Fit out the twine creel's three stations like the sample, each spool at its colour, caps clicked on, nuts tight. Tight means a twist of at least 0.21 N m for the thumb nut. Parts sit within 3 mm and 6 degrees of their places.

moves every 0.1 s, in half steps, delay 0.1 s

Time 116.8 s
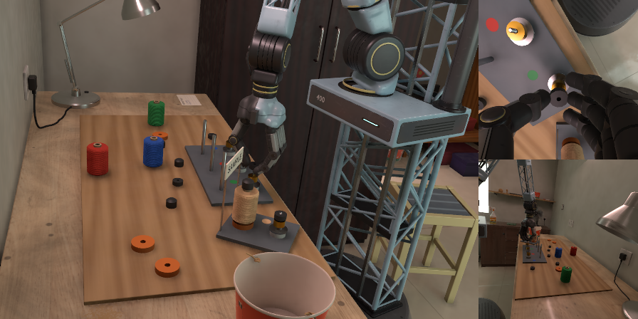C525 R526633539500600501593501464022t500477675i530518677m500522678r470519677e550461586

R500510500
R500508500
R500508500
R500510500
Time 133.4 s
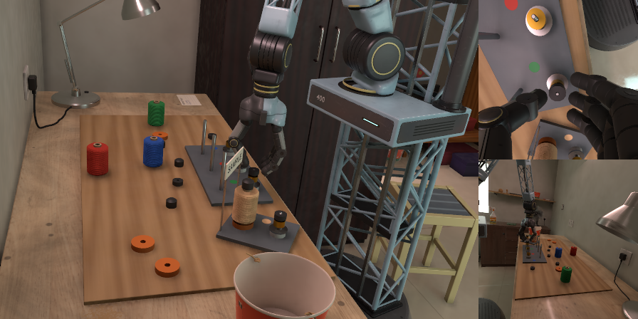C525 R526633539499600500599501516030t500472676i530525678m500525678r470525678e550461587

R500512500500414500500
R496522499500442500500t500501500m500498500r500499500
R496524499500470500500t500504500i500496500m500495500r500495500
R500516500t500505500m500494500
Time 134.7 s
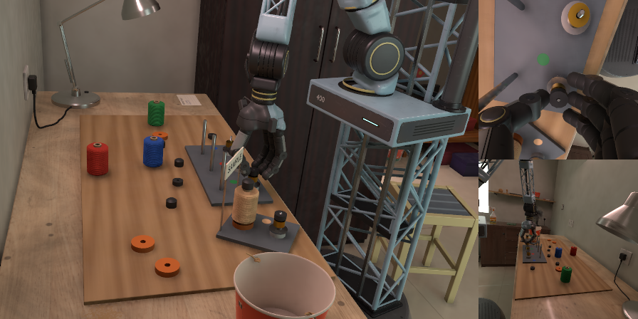C525 R526637539500600500597500525023t500476675i530520677m500522678r470519677e547463584

R500500500500614500500i500499500m500495499
R500500500500614500500t500505499m500494499r500498500
R500500500500616500500t500506498i500498499m500494498
R500500500500616500500
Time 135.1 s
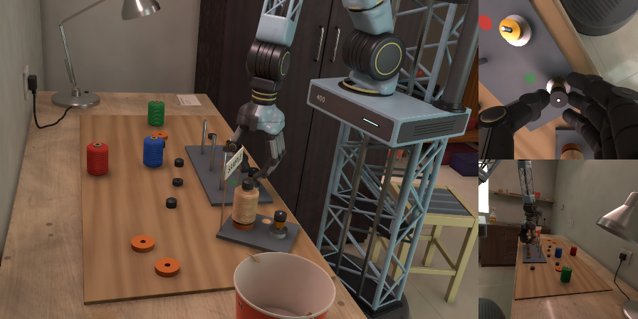C525 R526637539500600500584500446022t500477675i530520677m500522679r470518677e553462577

R500500500500614500500t500506498m500493498r500498500
R500500500500614500500i500499500
R500500500500614500500
R501500498500614500500
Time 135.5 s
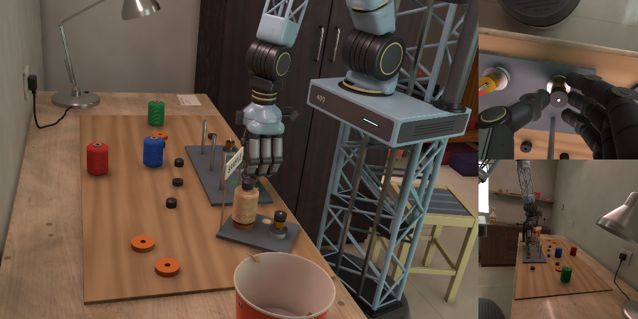C525 R526638539500600500526500404022t500477675i530518677m500522679r470516677e557461572

R500500500500614500500e532502465
R500500500500614500500
R500500500500614500500
R498500499500614500500
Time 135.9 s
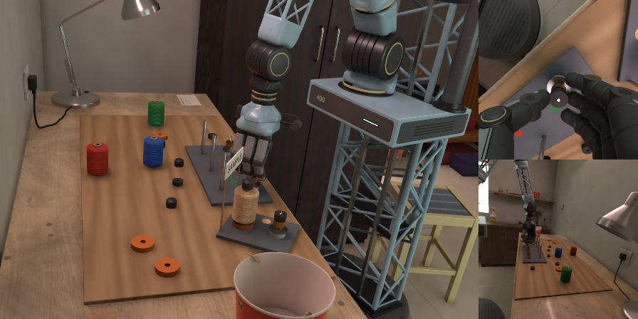C525 R526638539500600500447500415022t500477675i530518677m500522679r470516677e563462565

R498500499500614500500
R500500500500614500500
R500500500500614500500
R499500502500614500500e534508459
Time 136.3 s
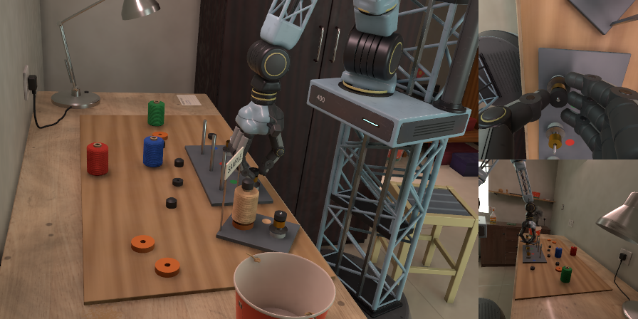C525 R526638539500600500400500492022t500477675i530518677m500522679r470515677e571463557

R499500502500614500500
R499502502500616500500
R499502502500614500500
R499500502500610500500
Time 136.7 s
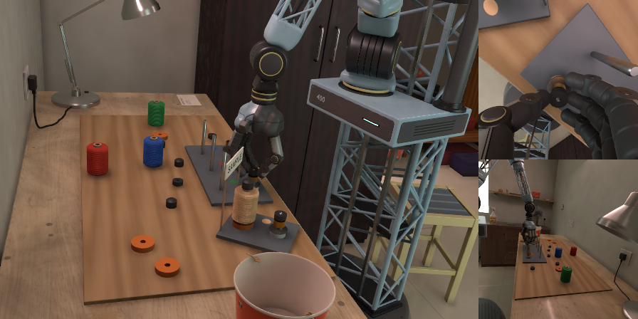C525 R526638539500600499427501569022t500477675i530518677m500522678r470515677e577465548

R499500502500606500500t500507498i500499500m500493498
R499502502500606500500
R499502502502606501500
R501500502502604501500e544526452
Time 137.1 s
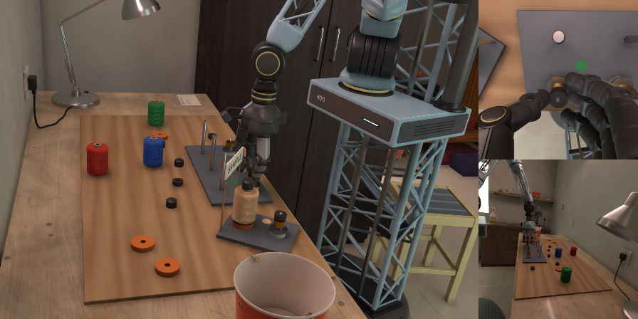C525 R526638539500600499496501600022t500477675i530517677m500521678r470515677e584468540

R501500502500602500500
R501502502500602500500
R501502502500600500500t500505499m500495499e540532453
R502502501500598500500t500502500m500498500
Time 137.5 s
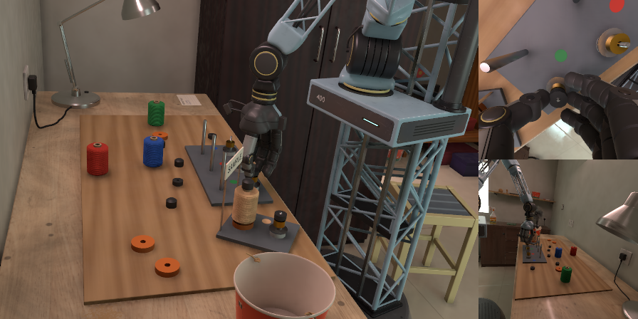C525 R526638539500600500565501576022t500477675i530517677m500521678r470515677e593474531

R501502502500596500500t500499500m500501500
R499502502501570498500i500501500r500501500
R502502501501534498500t500499500i500502500m500501500r500502500
Rt500499500m500501500
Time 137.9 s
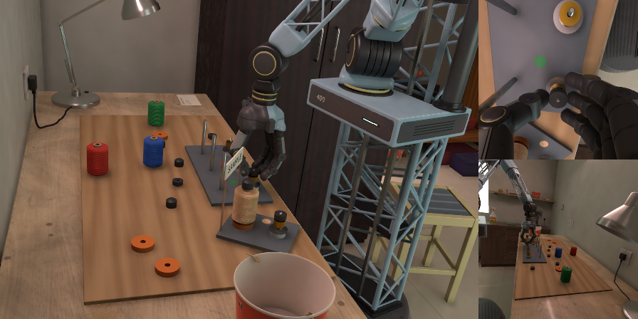C525 R526638539499600500595501531024t500475676i530517677m500523679r470516677e597478525

Rt500497500i500504500m500503500r500504500
Rt500496499
hold
Rt500499499i500503500r500503500
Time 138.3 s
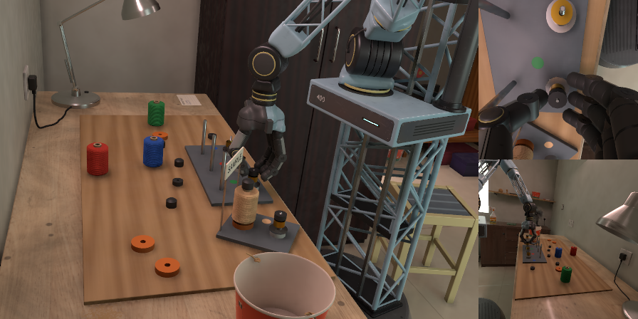C525 R526638539500600500596500527030t500472676i530521677m500525679r470519677e598478524

R499496502500498500500t500501501i500503501r500505501
R499488502500496500500t500501501i500503501m500500499r500505501
R500482500500486500500
R502478501500472500500i500502500
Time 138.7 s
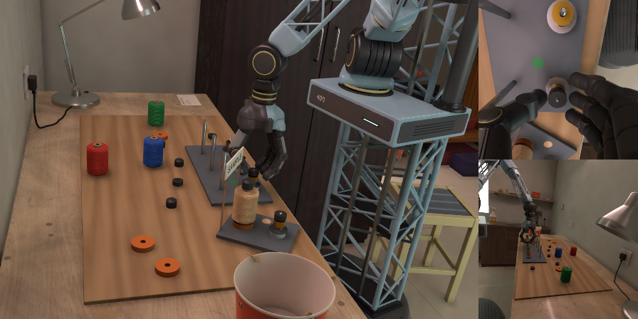C525 R526636539500600500596500529030t500472676i530524678m500526678r470524678e598477526

R502482501500450500500
R501490502500424500500i500501500r500501500
R499498502500406500500e473472540
R500500500500400500500
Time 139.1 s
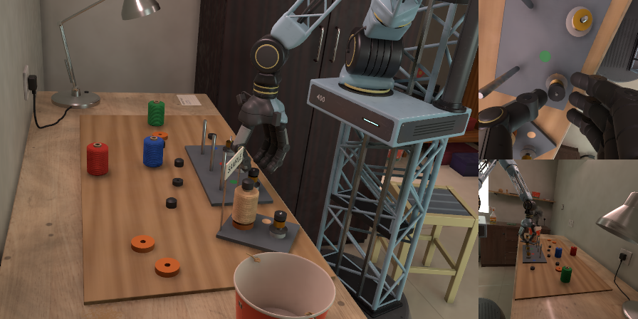C525 R527633539500600500575500567030t500472676i530525678m500526678r470525678e595471534

R500500500500400500500
R500498500500398500500
R500498500500396500500
R500498500500394500500
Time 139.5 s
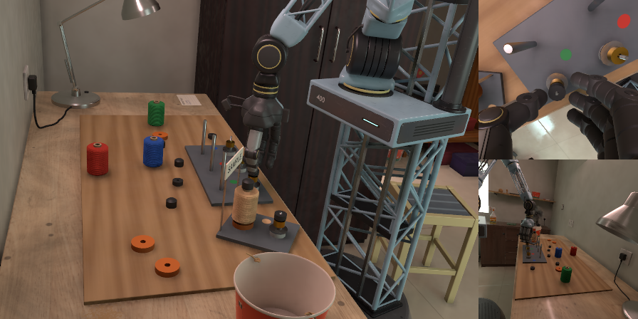C525 R526633539500600500511500599030t500472676i530525678m500526678r470526678e588466543

R500500500500392500500
R498500499500390500500
R500500500500390500500
R500498500498392499500
